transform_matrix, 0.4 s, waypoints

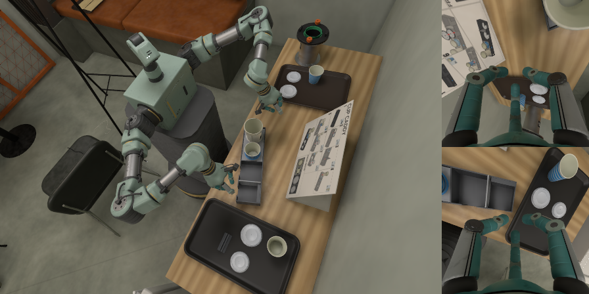R 485 -267 211, 41 0 -91, 0 -100 0, 28, tips 0 -22 147, 19 11 146, -19 11 146. L 520 172 187, 38 16 -91, -84 -35 -41, 30, tips 0 23 147, 20 -11 147, -20 -12 147. Base. Camera 706 -468 1130, -32 33 -89, 88 45 -15
right matrix: 0.912 0.001 0.410 0.485 0.000 -1.000 0.002 -0.267 0.410 -0.001 -0.912 0.211; gripper: 0.028; thumb: 0.000 -0.022 0.147; index: 0.019 0.011 0.146; middle: -0.019 0.011 0.146
left matrix: 0.384 -0.841 0.382 0.520 -0.923 -0.352 0.155 0.172 0.004 -0.412 -0.911 0.187; gripper: 0.030; thumb: 0.000 0.023 0.147; index: 0.020 -0.011 0.147; middle: -0.020 -0.012 0.147
base: 0.000 0.000 0.000

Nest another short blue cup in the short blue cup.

right matrix: 0.912 0.001 0.410 0.485 0.000 -1.000 0.001 -0.267 0.410 -0.001 -0.912 0.211
left matrix: 0.471 -0.794 0.385 0.559 -0.882 -0.432 0.189 0.327 0.016 -0.429 -0.903 0.187; index: 0.020 -0.012 0.146
